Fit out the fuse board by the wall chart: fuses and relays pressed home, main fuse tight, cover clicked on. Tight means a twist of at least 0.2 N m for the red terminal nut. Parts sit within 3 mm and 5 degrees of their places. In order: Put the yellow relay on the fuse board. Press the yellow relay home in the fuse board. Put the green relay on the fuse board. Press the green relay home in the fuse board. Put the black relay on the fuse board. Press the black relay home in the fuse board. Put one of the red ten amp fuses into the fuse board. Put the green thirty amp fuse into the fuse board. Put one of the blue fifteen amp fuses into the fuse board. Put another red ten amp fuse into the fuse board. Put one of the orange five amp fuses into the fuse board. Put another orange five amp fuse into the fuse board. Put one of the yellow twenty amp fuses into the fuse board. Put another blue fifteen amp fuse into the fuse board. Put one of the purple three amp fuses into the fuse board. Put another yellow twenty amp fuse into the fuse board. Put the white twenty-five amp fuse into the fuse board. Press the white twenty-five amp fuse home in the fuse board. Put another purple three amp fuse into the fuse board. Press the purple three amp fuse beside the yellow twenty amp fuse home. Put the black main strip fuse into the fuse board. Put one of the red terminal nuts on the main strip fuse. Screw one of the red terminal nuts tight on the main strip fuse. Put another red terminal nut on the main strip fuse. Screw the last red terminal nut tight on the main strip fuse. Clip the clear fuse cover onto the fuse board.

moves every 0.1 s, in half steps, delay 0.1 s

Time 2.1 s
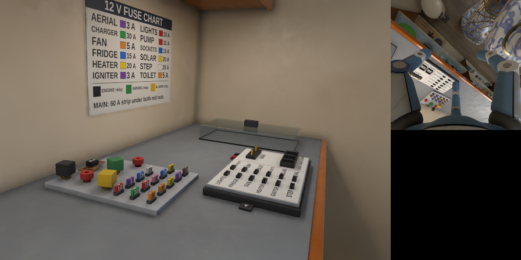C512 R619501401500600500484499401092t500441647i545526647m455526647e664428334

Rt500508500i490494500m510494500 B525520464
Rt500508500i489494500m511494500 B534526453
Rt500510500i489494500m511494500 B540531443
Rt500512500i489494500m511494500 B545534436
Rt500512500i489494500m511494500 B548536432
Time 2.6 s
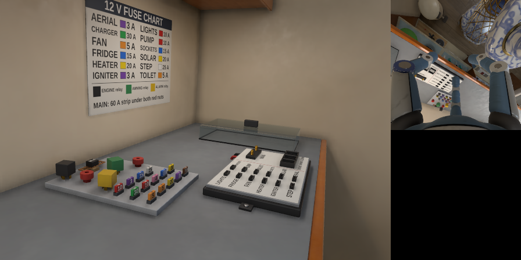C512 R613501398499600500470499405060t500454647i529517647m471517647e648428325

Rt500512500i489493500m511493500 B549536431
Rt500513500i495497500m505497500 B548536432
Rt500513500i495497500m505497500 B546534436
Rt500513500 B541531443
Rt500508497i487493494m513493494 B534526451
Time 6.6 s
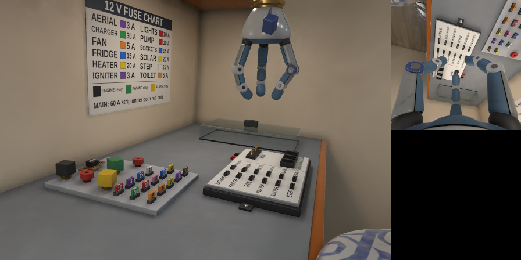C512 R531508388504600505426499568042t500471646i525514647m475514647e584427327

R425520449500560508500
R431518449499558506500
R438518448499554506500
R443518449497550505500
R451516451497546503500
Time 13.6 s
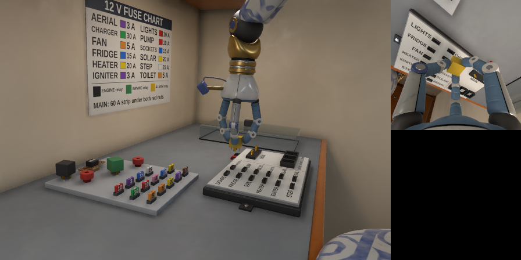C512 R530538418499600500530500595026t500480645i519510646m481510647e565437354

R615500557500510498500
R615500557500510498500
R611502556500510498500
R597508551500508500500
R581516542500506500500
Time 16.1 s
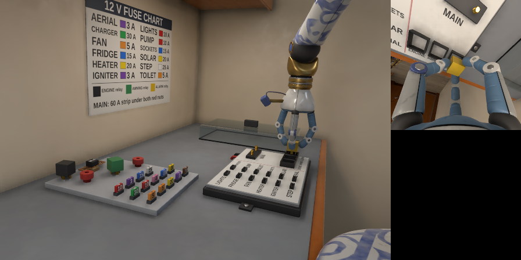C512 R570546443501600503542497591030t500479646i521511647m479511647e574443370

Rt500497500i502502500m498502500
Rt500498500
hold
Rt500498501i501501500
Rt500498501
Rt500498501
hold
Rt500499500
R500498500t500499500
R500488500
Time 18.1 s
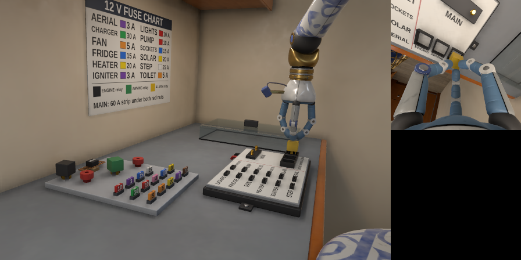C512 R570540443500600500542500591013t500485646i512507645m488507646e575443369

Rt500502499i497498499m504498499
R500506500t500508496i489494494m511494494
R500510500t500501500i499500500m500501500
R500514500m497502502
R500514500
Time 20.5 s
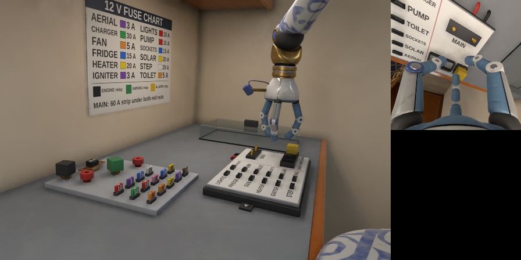C512 R555539437500600500547500588042t500471647i525514647m475514647e570441366

R384500459500514500500
R384500459500514500500
R384500461500514502500m501500500
R384500461500514502500
R384500459500514502500
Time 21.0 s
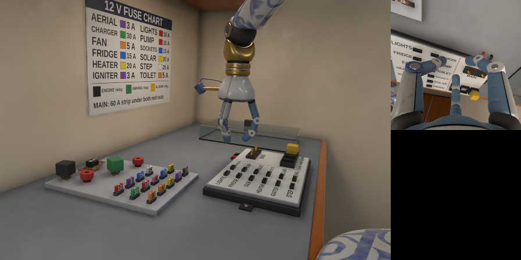C512 R523539426500600500559500581043t500471646i525515646m475515647e558442360

R384500459500514500500
R384500461500514500500
R384500461500514502500
R386500459500514502500
R386500459502514502500
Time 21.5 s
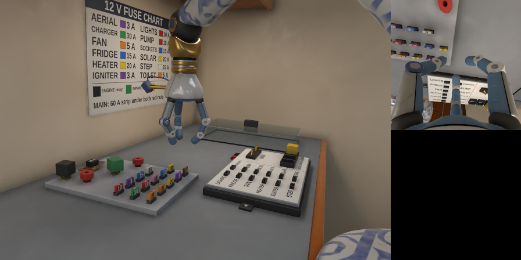C512 R492539415500600500569500573042t500471646i525515646m475515646e544448358

R384500459502514502500
R388502462500514502500
R403510467500512502500
R422518473500510502500
R453526482
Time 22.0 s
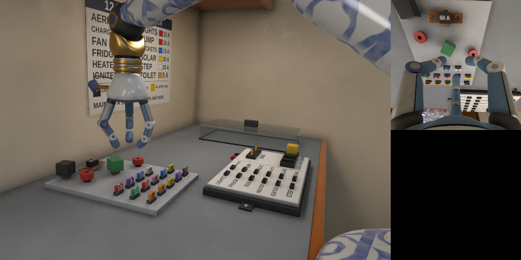C512 R463540405500600500577500563042t500471646i525515646m475515646e528462356

R479530493
R494518499
R498506500502500500500
hold
hold
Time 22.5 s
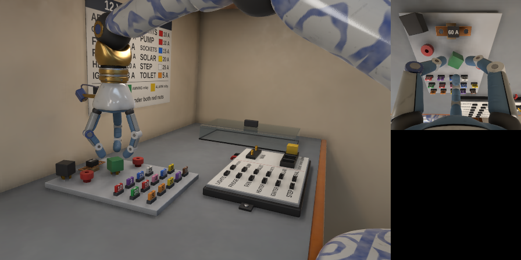C512 R459545403500600500578500562042t500471646i525515646m475515646e524468356

hold
hold
R500512500500496500500
R500524500500494500500t500502500i498499500m502498500
R502528500t500504500i496498500m504497500
R502524500500498500500t500504500
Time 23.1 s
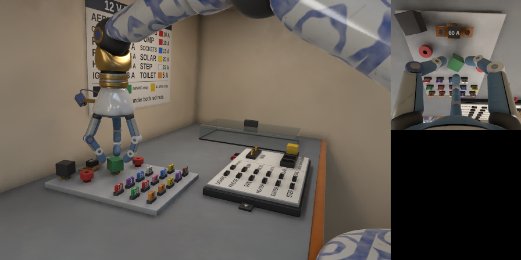C512 R459548403500600500577500564040t500472646i525514646m476514646e523469356

R500514500t500504500i496498500m504498500
Rt500504500i496498500m504498500
Rt500504500i496498500m504498500
Rt500504500i501500500m499500500
Rt500501500i497498499m503498499
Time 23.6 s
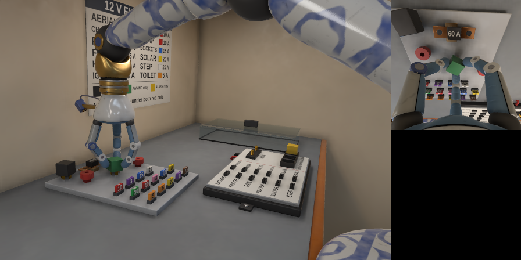C512 R459551403500600500576500565031t500477647i521512647m480512647e523469356

Rt500506498i490494496m510494496
Rt500510495i484491492m517491492
Rt500512494i483491491m518491491
Ri483492492
hold
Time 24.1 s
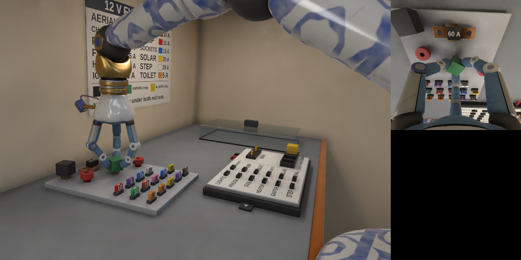C512 R459551403500600500576500565027t500480646i520511646m481510646e523469356

R500496500
R500484500
R504466501
R519452506500498500500
R541444511500494500500
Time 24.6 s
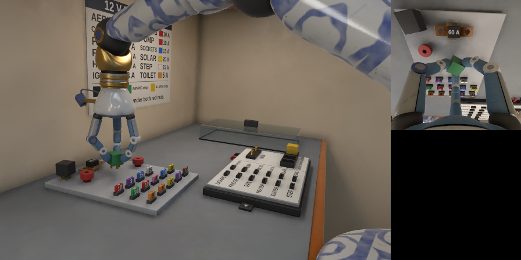C512 R459546403500600500576500565027t500480645i520511646m481510646e524468356

R573452520500490500500
R602466528498488500500
R620482534498486500500
R624494534500486498500e572444507
R624500534500486498500e568454508
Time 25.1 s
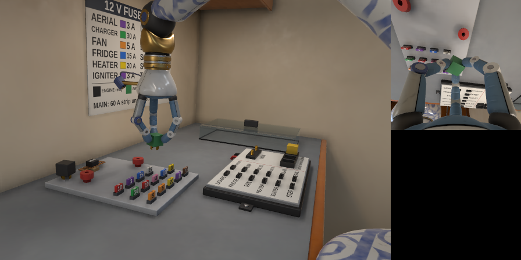C512 R483537410499600500569500572027t500480645i520511646m481510646e537452355

R624500534498484498500
R624500534498484498500
R624498534500486500500
R624498533500486500500t500510496i483493492m518493491
R624500533498484498500
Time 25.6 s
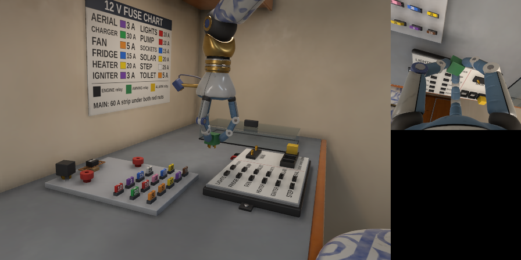C512 R517537420499600500558500581027t500480645i520511646m481510646e555441356

R622500534498484498500
R622500534500486498500
R622498532500486498500
R620500532500486498500
R606508531500486498500
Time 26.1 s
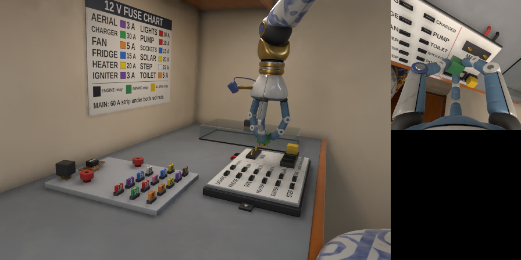C512 R550537429499600500546500589027t500480646i520511646m481511646e568438358

R587516525500488498500
R554526516
R525530505498498500500
R506520501
R500506500
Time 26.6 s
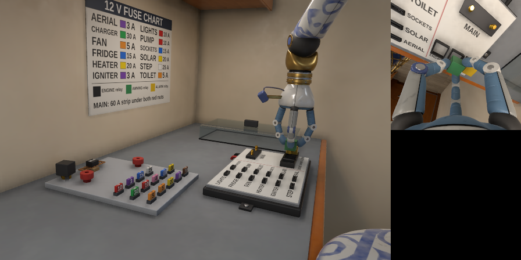C512 R566543433500600499540501592027t500480646i520511646m481511646e573439363

hold
hold
R500504500504498499500
R500508498
R500510498504498499500
R500512498
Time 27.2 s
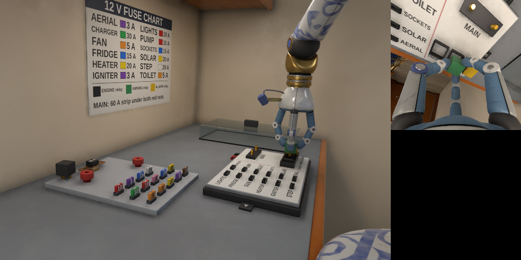C512 R566544433500600501539499592027t500480646i520511646m481511646e573439363

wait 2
Ri482494492m518494491
hold
Rt500507497i487495495m514495494
Rt500502499i495498498m505498498
Rt500499500i501500500m499500500
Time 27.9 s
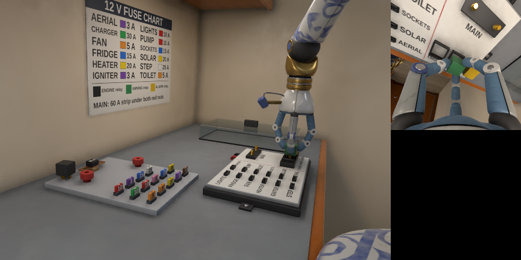C512 R566546433501600503539497592027t500480645i520512646m481511646e573439363

Rt500498500
Rt500498500i501501500m499501500
Rt500498500i502501500m499501500
Rt500498500m498501500
hold
Rt500498500m498501500
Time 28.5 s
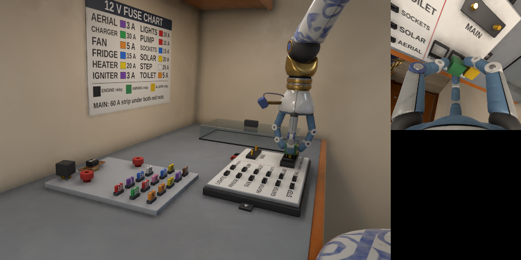C512 R566546433501600503539497592033t500477646i523513646m478512647e573439363

Rt500498501
Rt500498501
Rt500498501
R500496500i500501500
R500488500
R500478500t500503500i498499500m503499500
R500472500498500502500t500503499i497498499m503499499
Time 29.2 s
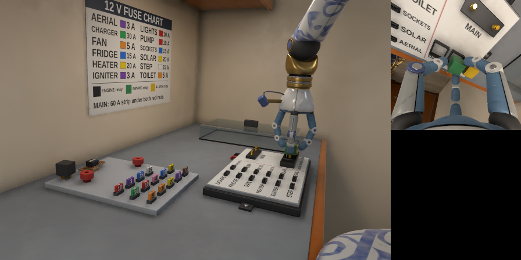C512 R566544433501600503539497592038t500473647i523514646m477513647e573439363

R498472502496500501500t500506498i493495497m508496497
Rt500504500i497498500m503498500
R500496500498500500500t500508501i494497501m507496501
Rt500509501i493496502m507496502
Rt500503499i497498499m504498499
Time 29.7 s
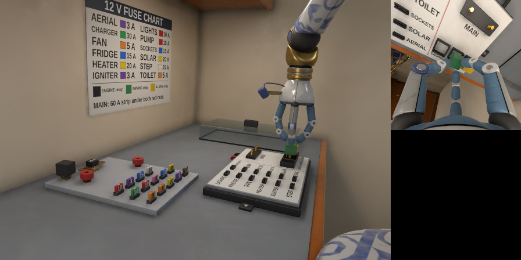C512 R566540433500600500539500592022t500482647i517510646m484509647e574438362

Rt500508497i489494495m511494495
Rt500502500i497498500m502499500
Rt500504499i496498499m504497499
R500502500t500506497i493496496m508495496
R500506500t500499501i501501501m499500501
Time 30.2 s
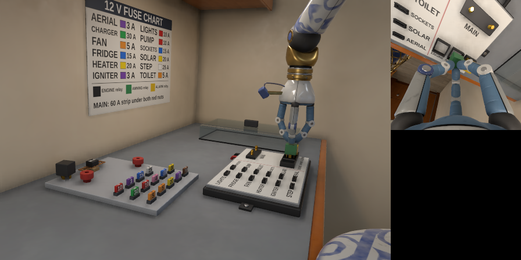C512 R566540433500600500539500592005t500489645i509505645m491505645e574438362

R500510500t500502500i497498499m503498499
R500514500t500497502i504502503m496503502
R500516500m497502502
R500518500t500497502
R500522500t500496502i503502502m496503502
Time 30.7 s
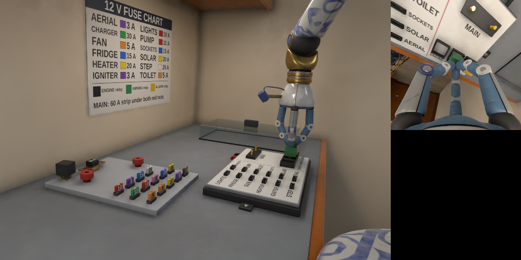C512 R566542433500600500539500592003t500490645i508504645m492504645e573439363

R500522500t500496503i504503503m495503503
R500526502t500495503
R500526502i505504504m494504504
Rt500494503
Rt500493504i506504504m494504504
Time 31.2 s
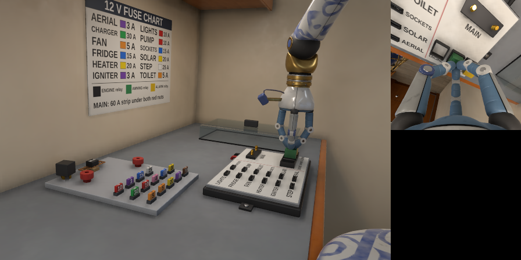C512 R566544433500600501539499592003t500491645i508505645m492505645e573439364

Rt500492504m493504504
Rt500491504i507504504
Ri508504504m492505504
R500516500t500490504i508505504
R500502500t500489504i509505504m491505504
R498486500t500486504i511507504m488507504
R489472496t500482503i515509503m484509503
R475464493t500490499i512507499m488507499
R448476485502498502500t500494498i508504498m493504498
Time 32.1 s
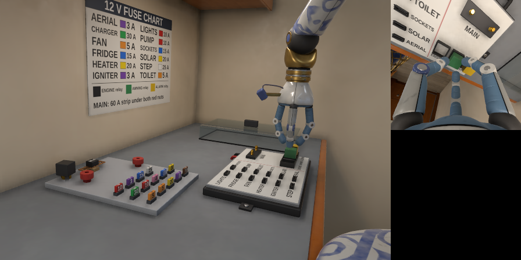C512 R564540433500600500538500592034t500474649i521512649m478512649e573439362

R419492477501496504500i503502498m498501498
R396498468501496504500i501500499
R381500464503494505500t500500499i500500499
R375500463503494505500
R375500463503494505500
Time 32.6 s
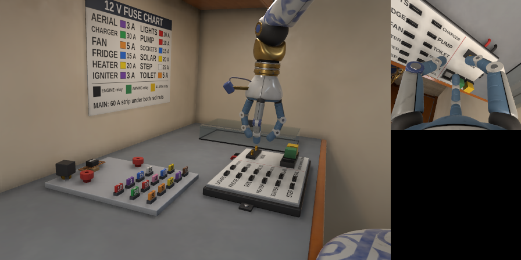C512 R539538425497600502535499594042t500471647i525515647m475515647e568437357

R377500464503494505500
R377500462503494507500
R377500462503494507500
R377500464503494505500
R375500463503494505500
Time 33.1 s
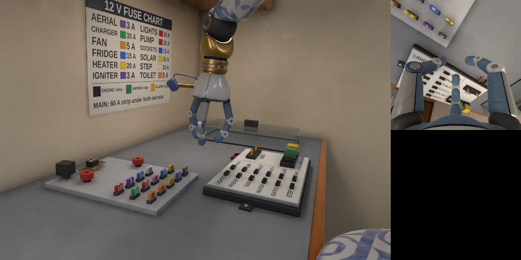C512 R506538415493600504530498595042t500471646i525515646m475515647e557440354

R375500463503494507500
R377500464503494507500
R377500464503494507500
R377500464503494507500
R377500464503496507500
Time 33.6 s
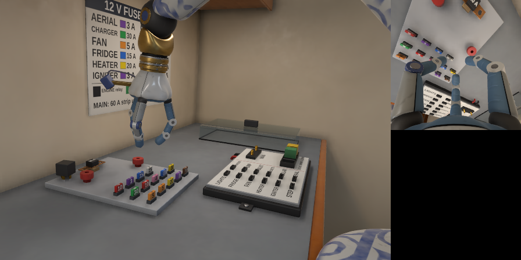C512 R472538404489599506525497597042t500471646i525515646m475515647e542448353

R377500464503496505500
R379502464503494505500
R392510469503494507500
R413518475503496507500
R446526486
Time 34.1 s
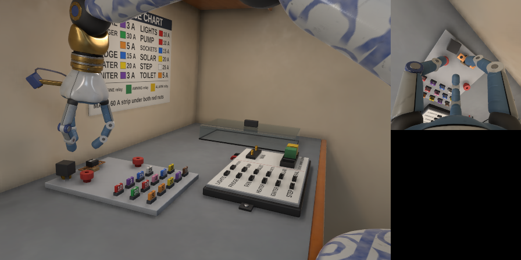C512 R441539394485599507521496598042t500471646i525515646m475515647e524466353

R473530494502498502500
R492520500
hold
hold
hold
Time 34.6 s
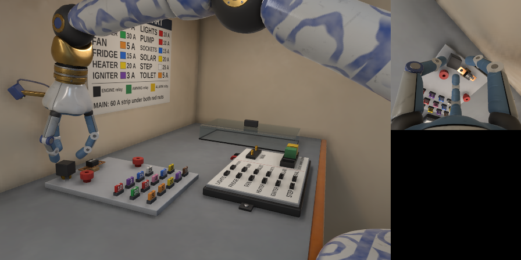C512 R435544393484598508519495598042t500471646i525515646m475515647e518474353

hold
hold
R502498502
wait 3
R500508498
R500518498500498500500
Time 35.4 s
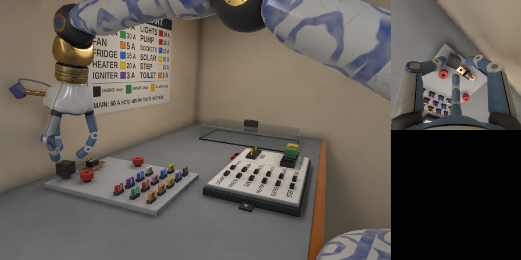C512 R435544393483598508519495598042t500471646i525515646m475515647e519474353

R502526498
R502528498t500502500i498499500m504498499
R500524500t500505500i496498500m505497499
R500520500
R500512500t500504500i496498500m504498500
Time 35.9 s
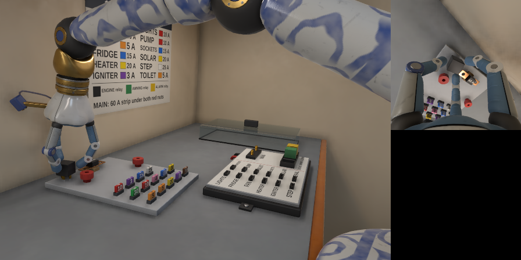C512 R436550393483598508519495598038t500473646i524514646m477513647e518475353

Rt500504500i496498500m504498500
Rt500504500i501500500m499500500
Rt500504500i501500500
Rt500501500i496498499m503498499
Rt500506497i489494496m510494496
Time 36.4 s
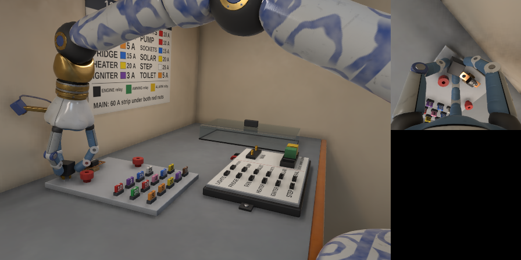C512 R436551393483598508519495598032t500479647i523513647m479512647e518475353

Rt500510495i484491493m516491493
Rt500512495i483491492m518491492
Rt500510495
hold
R500496500
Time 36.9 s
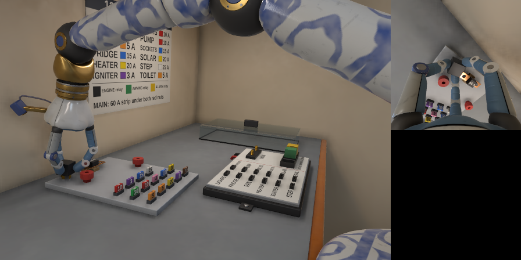C512 R436551393483598508519495598026t500481645i520511646m481510646e518475353

R500484500
R504468501
R516454503
R533448507500502500500
R566452516500504500500
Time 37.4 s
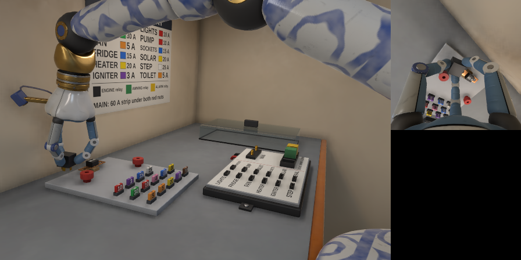C512 R437545393483598508519495598026t500481645i520511646m481510646e520472353

R593462522500506498500
R611478526498506498500
R617492527498506498500
R619498527498508498500
R619500525498508498500
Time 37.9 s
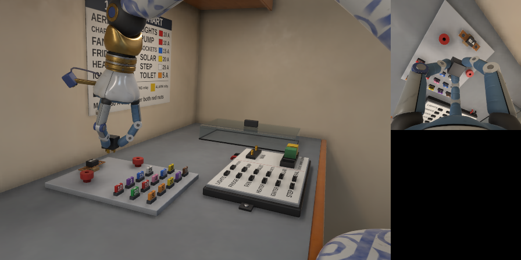C512 R461538399484598509523495597026t500481645i520511646m481510646e536451351

R617500527498508498500
R617500527500508498500
R619500527500508498500
R619498527498506498500
R618498529498506498500
